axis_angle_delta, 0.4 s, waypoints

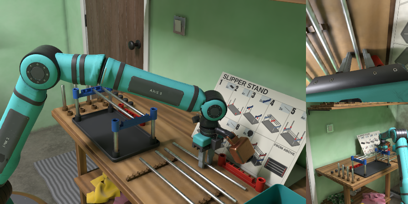R 851 -212 23, -1 0 -100, 91 42 0, 34. Base. Camera 428 -1048 671, 23 88 -41, 97 -25 2

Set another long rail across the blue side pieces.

position: 0.1 0.0 0.0; rotation: 0.44 0.56 -0.71 0.3; gripper: 0.0
base: 0.0 0.0 0.0
